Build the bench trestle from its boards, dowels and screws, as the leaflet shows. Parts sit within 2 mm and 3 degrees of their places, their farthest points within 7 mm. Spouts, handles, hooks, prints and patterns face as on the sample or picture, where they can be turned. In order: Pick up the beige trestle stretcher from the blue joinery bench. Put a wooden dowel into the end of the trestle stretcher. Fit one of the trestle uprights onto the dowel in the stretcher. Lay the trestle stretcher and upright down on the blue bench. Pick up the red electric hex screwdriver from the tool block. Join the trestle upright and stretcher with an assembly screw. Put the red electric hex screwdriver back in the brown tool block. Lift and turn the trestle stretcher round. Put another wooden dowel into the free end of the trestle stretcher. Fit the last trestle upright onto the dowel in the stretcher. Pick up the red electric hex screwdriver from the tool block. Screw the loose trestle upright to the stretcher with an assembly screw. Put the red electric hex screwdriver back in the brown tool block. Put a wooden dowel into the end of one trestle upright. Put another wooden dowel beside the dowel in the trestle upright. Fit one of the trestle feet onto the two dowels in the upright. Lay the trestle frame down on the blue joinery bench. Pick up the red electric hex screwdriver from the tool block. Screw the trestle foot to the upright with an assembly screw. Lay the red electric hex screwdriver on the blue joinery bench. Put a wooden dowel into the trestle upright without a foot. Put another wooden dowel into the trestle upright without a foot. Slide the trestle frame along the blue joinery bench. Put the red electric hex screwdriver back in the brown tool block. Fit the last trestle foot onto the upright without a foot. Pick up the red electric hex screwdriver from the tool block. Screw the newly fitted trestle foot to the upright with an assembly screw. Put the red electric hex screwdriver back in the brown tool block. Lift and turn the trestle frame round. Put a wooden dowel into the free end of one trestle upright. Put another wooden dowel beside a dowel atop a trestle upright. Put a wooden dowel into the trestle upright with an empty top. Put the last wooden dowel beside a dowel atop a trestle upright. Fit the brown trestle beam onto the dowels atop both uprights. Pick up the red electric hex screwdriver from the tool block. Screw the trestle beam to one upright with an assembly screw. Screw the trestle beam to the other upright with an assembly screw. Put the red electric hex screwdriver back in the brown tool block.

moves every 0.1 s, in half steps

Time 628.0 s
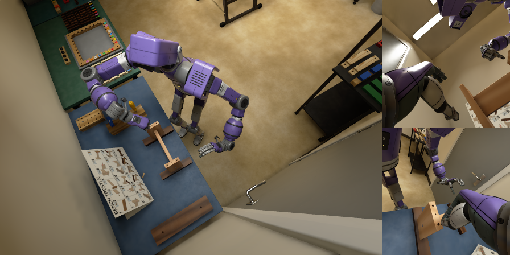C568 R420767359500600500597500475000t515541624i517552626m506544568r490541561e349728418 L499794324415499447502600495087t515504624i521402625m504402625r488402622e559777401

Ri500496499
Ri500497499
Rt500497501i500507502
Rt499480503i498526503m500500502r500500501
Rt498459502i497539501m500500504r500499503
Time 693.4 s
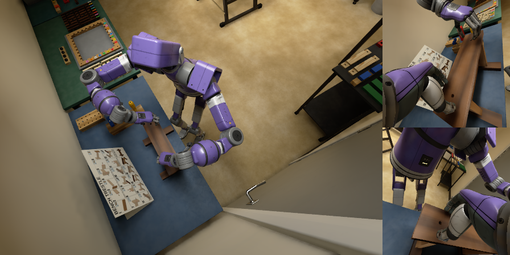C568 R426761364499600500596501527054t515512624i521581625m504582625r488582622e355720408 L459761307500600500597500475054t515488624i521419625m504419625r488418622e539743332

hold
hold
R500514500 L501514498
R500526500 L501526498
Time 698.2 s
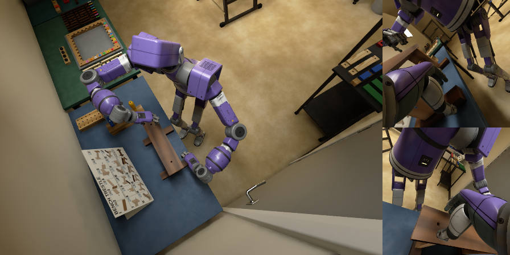C568 R426761364499600500596501527054t515513625i521582625m503581625r488582622e355720408 L481811317472596508549521415066t515494625i521413626m504413625r488413622e548761347

L500500500498500499500
L500500500
L498502499
L495514502499500502500
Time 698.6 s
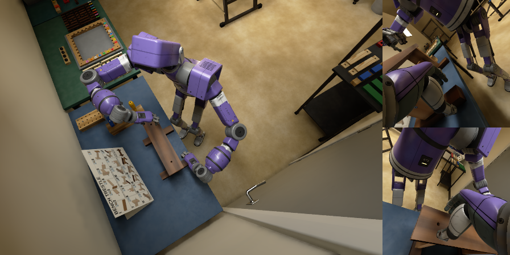C568 R426761364500600500596501527054t515513625i521582625m503581625r488582622e355720408 L480811317472596507549520415066t515494625i521413626m504413625r488413622e548761347

L490524502
L489534503
L488534501e487510500
L489532503e489508499
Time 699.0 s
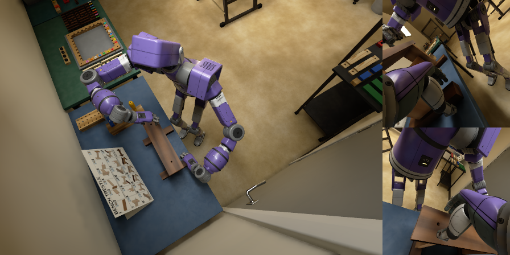C568 R426761364499600500596501527054t515513625i521582625m503581625r488582622e355720408 L478818317471596507549520415066t515494625i521413626m504413625r488413622e545763347

L492526502
L496516503
hold
L500502500t500497500i500501500m500503500r500502500
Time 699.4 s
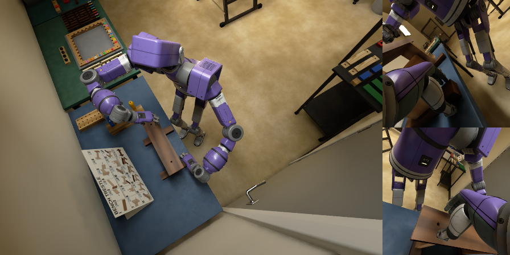C568 R426761364499600500596501527054t515513625i521582625m503581625r488582622e355720408 L477821318471596506549520415066t515494625i521413626m504413625r488413622e544764347

Lt500495500i500503500m500505500r500505500
Lm500505500
Lt501496500i500504500m500505500r500505500
Lt501496500i500504500m500505500r500505500
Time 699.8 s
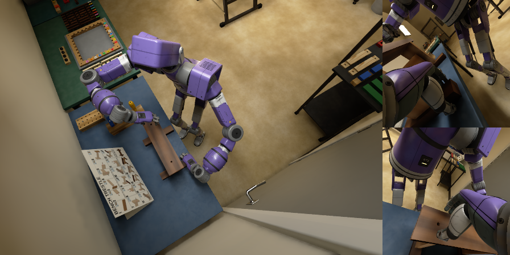C568 R426761364500600500596501527054t515513625i521582625m503581625r488582622e355720408 L477821318472596506549520415057t515490624i521417626m504419626r488419622e544764347

Lt501496500i500504500m500505500r500505500
Lt500496500i500504500m500505500r500505500
Lt500496500i500505500m500505500r500505500
Lt500496500i500506500m500505500r500505500
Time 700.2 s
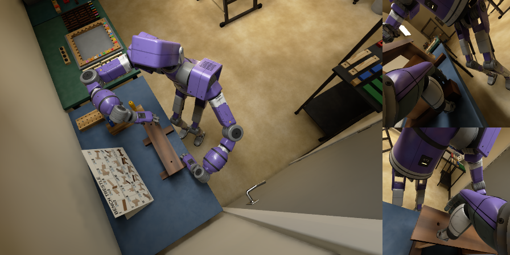C568 R426761364500600500596501527054t515513625i521582625m503581625r488582622e355720408 L477821318471596507549520415047t515485624i521422626m504424626r488424622e544764347

Lt500496500i500506500m500501500r499500500
Lt500496500i500506500
Lt500501500i500504500
Lt501481496i499512497m500508498r500503499
Lt504462487i499523493m500514496r501506499
Lt506449476i499532488m500518494r501508498
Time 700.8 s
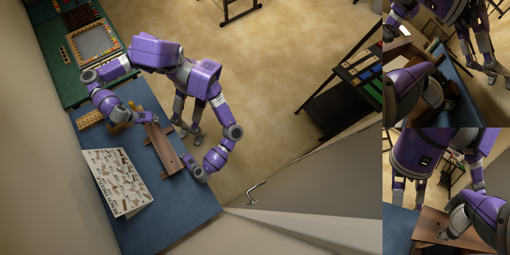C568 R426761364500600500596500527054t515513625i521582625m503581625r488582622e355720408 L477821318471596506549520415038t515480624i522427626m504426625r488425621e544764347

Lt506451477r501508499
Lt506450477i498533488m501519494
Lt506450476
Lr500508498
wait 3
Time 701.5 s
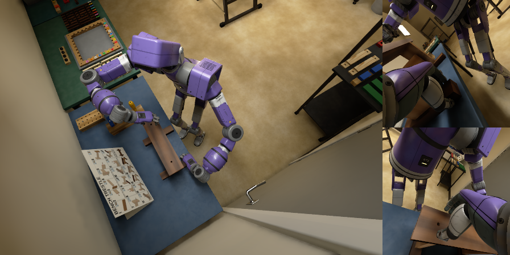C568 R426761364500600500596501527054t515513625i521582625m503581625r488582622e355720408 L477821318472596506548520415038t515479624i520427626m504426626r487425621e544764347

R491500495486500504500t500496499i500504500m501504500r500504500
R485502490474502507500
R480500487467506507500t500496500i500503500
R479498484465510506500
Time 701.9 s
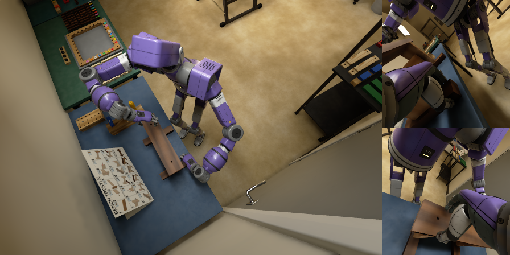C568 R423761361495599484597508524061t515509624i521585625m504585625r488585622e353719412 L477821318472596506548520415038t515479624i520427626m504426626r487425621e544764347

R481494481464512504500
R482492479466512500500
R480488478465512497500
R480484478463514496500
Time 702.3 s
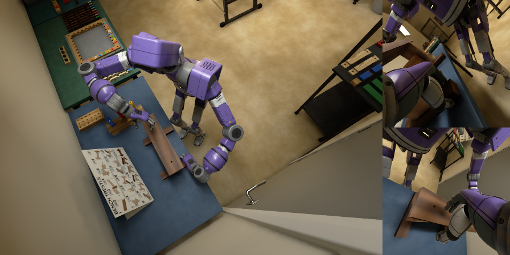C568 R419759356492591460598514512062t515508624i521585625m504585625r488586622e349720421 L477821318472596506548520415038t515479624i520427626m504426626r487425621e544764347

R480482478466516496500
R481480476468518492500e485502549
R478478477467518489500
R477476479467518489500
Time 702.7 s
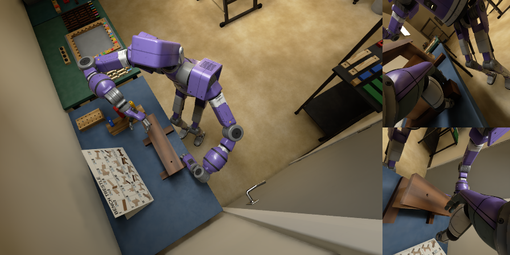C568 R414754350490579439599510496062t515508624i521585625m504585625r488586622e346721432 L477821318472596506548520415038t515479624i520427626m504426626r487425621e544764347

R476474481470518489500
R474472481470518489500
R470472484469518486500
R469470486469518486500
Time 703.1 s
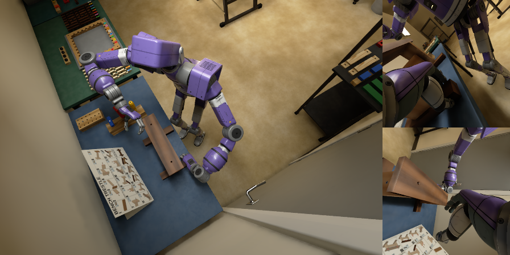C568 R409747346487565425598498481062t515508624i521585625m504585625r488586622e345723442 L477821318472596506548520415038t515479624i520427626m504426626r487425621e544764347

R466468487470518484500
R464470487470516484500
R460470490470516484500
R457468495468516483500
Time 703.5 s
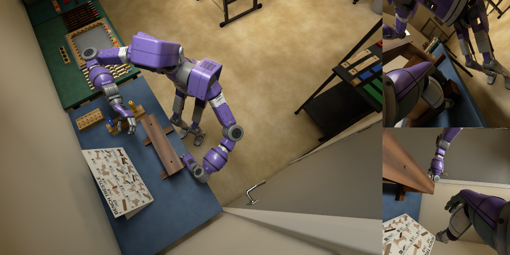C568 R401740343483548414594481471062t515508624i521585625m504585625r488586622e345726452 L477821318472596506548520415038t515479624i520427626m504426626r487425621e544764347

R455468499468514483500
R454470501470512484500
R457474504471510487500
R458476507473508488500
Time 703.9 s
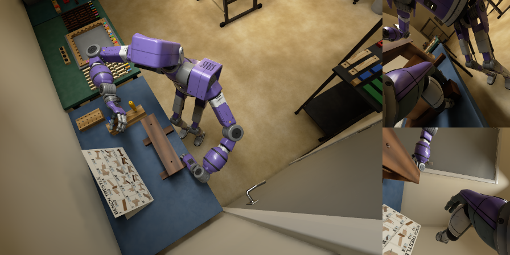C568 R391733343480530407588463469062t515508624i521585625m504585625r488586622e347732462 L477821318472596506548520415038t515479624i520427626m504426626r487425621e544764347

R461480509474506489500
R459482512473506490500
R458484516475504491500
R454486523470502493500
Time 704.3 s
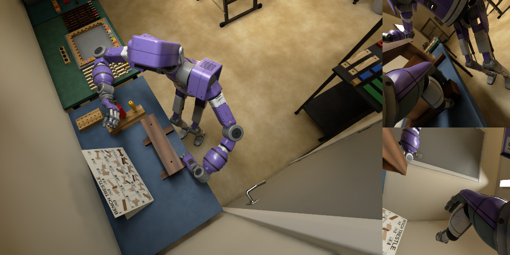C568 R383728346479514403584452475062t515508624i521585625m504585625r488586622e351742469 L477821318472596506548520415038t515479624i520427626m504426626r487425621e544764347

R449488532465498493500
R447498544463494496500e542560540
R450504555463490501500e540546539
R459520564469484506500e534528538 Lt506450476m500520493r500507499
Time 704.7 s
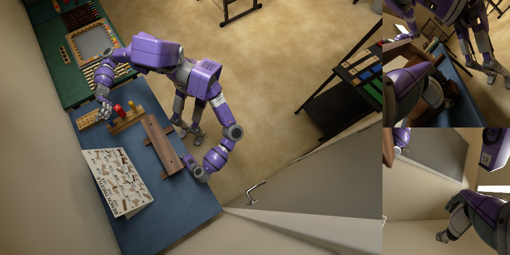C568 R372726355484489402583445492062t515508624i521585625m504585625r488586622e359753477 L477821318472596506548520415038t515479624i520427626m504426626r487425621e544764347

R466532573473480513500e526512536
R475546577477478517500e518498534
R482558581484476521500e512490529
R487568579491476525500e507486524
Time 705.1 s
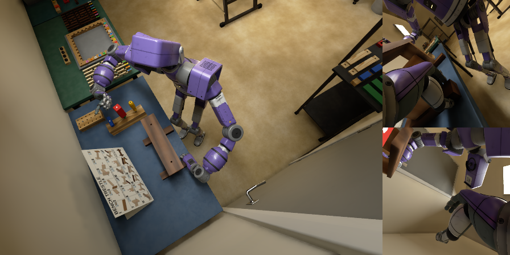C568 R368735372502473404589456514062t515508624i521585625m504585625r488586622e364753485 L477821318472596506548520415038t514479624i520427626m503426626r486425621e544764347

R489576576497476528500e503482520
R492584575502478530500
R493584569506480531500
R494588562509482530500
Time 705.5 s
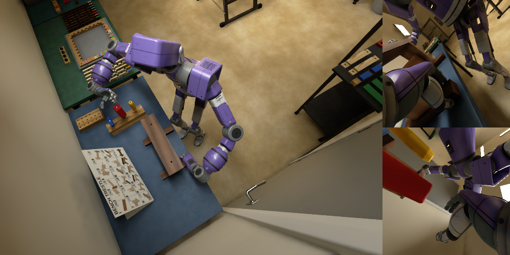C568 R367752389523477406593476529062t515508624i521585625m504585625r488586622e365750489 L477821318472596506548520415038t514479624i520427626m503426626r486425621e544764347

R492590557511486531500
R493592551513488532500
R493590544515490531500
R492574532514492525500
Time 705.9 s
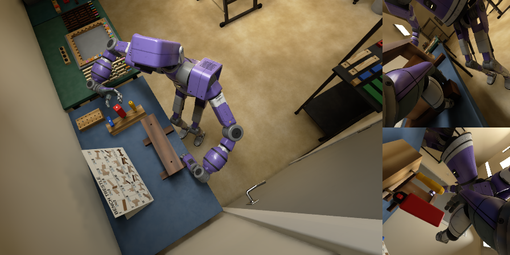C568 R366772400535492407593494536062t515508624i521585625m504585625r488586622e364747490 L477821318472596506548520415038t514479624i520427626m503426626r486425621e544764347

R494554524510494519500
R496532512508496511500
R498514504
hold
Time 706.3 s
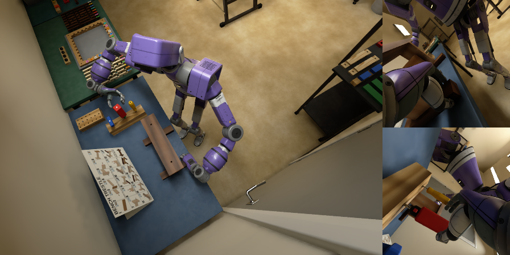C568 R365780404539500408592500539062t515508624i521585625m504585625r488586622e364747490 L477821318472596506548520415038t514479624i520427626m503426626r486425621e544764347

hold
R503498495
R510498481500502500500
R519498465498502499500
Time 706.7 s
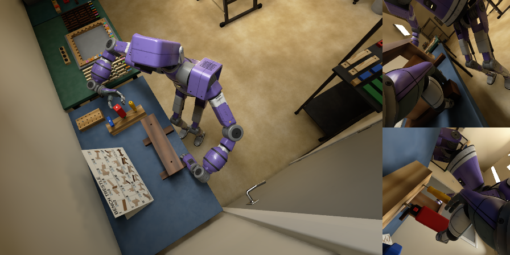C568 R366780401538500408592500538062t515508624i521585625m504585625r488586622e364747489 L477821318472596506548520415038t514479624i520427626m503426626r486425621e544764347

R524498451
R523498444t500503500i500497500m500497500r500497500
R523500444t500505500i500494500m500495500r500495500
R522500446t500505500
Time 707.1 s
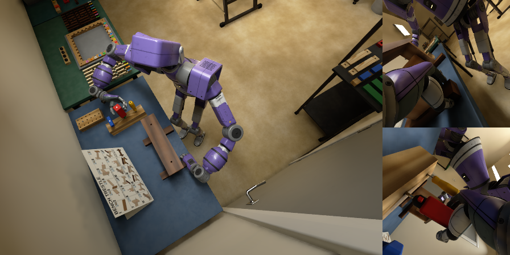C568 R371780389538500407593500538055t515511625i521581625m504582625r488582622e363752485 L477821318472596506548520415038t514479624i520427626m503426626r486425621e544764347

R517500455t500505500i500495500m500495500r500495500
R514500465t500504500i500495500m500496500r500495500
R508500481t500504500i500495500m500495500r500495500
Rt500504500i500495500m500496500r500495500
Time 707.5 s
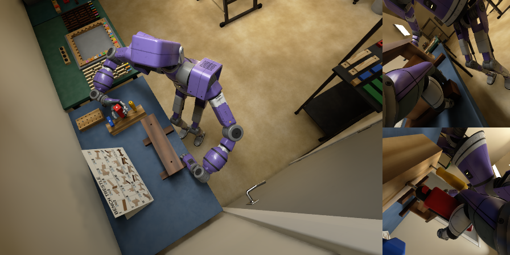C568 R374780383538500407593500538045t515516625i521575625m504576625r488576622e362756480 L477821318472596506548520415038t514479624i520427626m503426626r486425621e544764347

Rt500504500i500495500m500496500r500495500
R500500500t500504500i500495500m500496500r500495500
Rt500504500i500496500m499496500r500495500
Rt500505500i500496500m499496500r500495500
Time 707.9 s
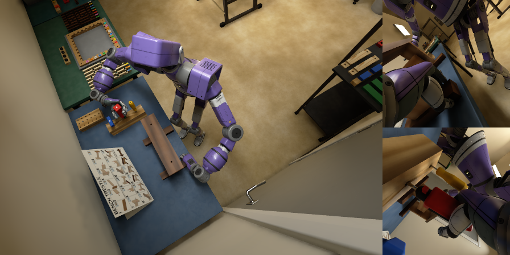C568 R374780383538500407593500538035t515521625i521570625m504571625r488570622e362756480 L477821318472596506548520415038t514479624i520427626m503426626r486425621e544764347

Rt500505500i500496500m500496500r500495500 Lt505450476
Rt500505500i500496500m500496500r500495500
Rt500505500i500496500m500496500r500495500
Rt499500500i500495500m500496500r500495500
